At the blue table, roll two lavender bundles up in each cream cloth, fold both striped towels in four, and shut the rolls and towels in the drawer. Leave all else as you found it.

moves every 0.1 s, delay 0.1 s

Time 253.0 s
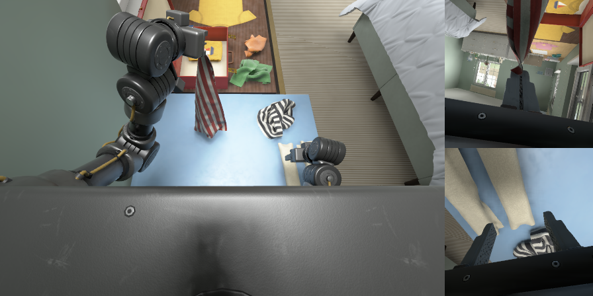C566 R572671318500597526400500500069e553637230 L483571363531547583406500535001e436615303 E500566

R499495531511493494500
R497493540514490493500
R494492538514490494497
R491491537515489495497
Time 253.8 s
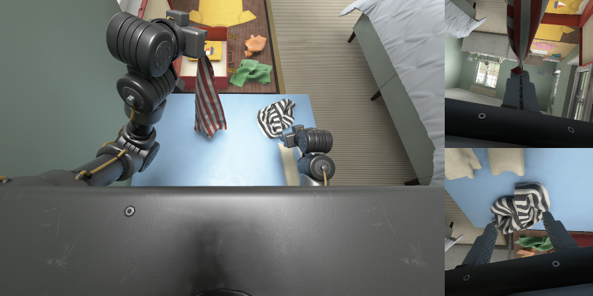C566 R566665344500582557404516478066e557638237 L483571363531547583406500535001e436615304 E500566

R477491524512487500500
R475490521512487501500e496500510
R474491518511487502497e511502507
R472492514510486503497e514502507
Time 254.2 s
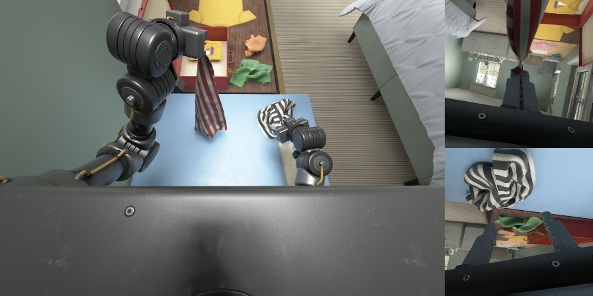C566 R557661354489571569409520464066e548637242 L483571363531547583406500535001e436615303 E500566

R470493511509485504496e510501509
R470494507508485505500
R469495503507485506500
R469496499506484506500
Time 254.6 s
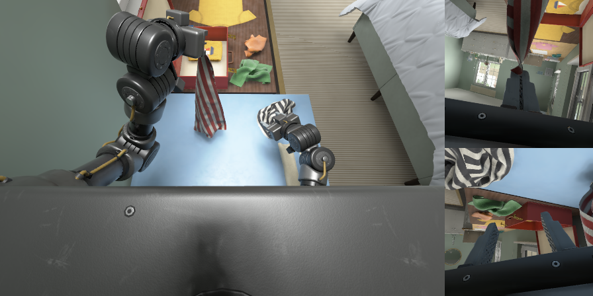C566 R543658358467560573418521447062e554637246 L483571363531547583406500535001e436615303 E500566

R470497496505484506500
R471497492503484507500
R473499488502484508500
R474499485501484508500e513499509
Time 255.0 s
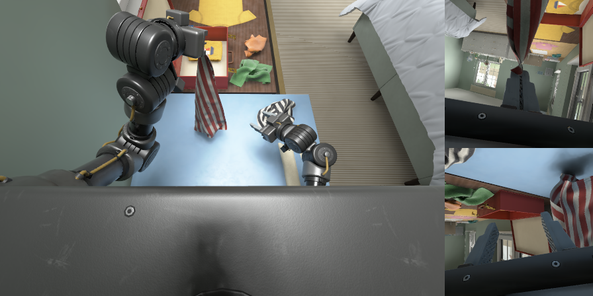C566 R532657356449553568428517433062e558638248 L483571363531547583406500535001e436615304 E500566

R475500482499484508500e514499509
R477500479498484508500e521499508
R480501477497484508497e530499506
R484501474496484508500e533497506
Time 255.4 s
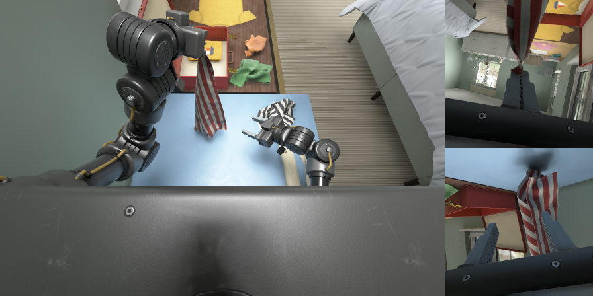C566 R521657347428546552445508417062e567637252 L483571363531547583406500535001e436615303 E500566

R487501473495485508500e532496506
R493501482496491505500e520497504
R497500493498496502500
hold
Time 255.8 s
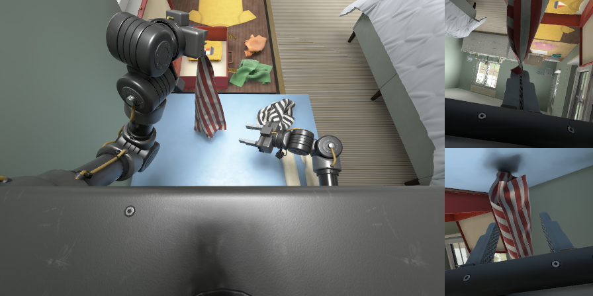C566 R518657340418542539457500410059e575636253 L483571363531547583406500535001e436615303 E500566

hold
hold
hold
hold
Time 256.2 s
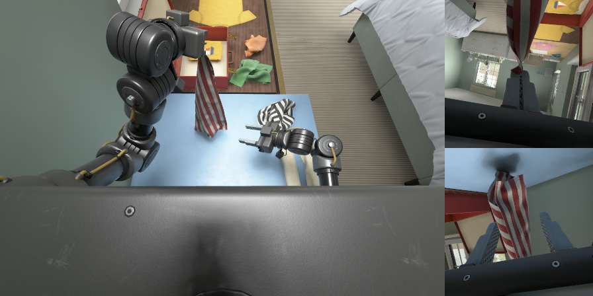C566 R518657340418542539457500410059e576636253 L483571363531547583406500535001e436615303 E500566

hold
hold
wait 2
R496509509501498501497e508497511
R491518518501496502496e510495524
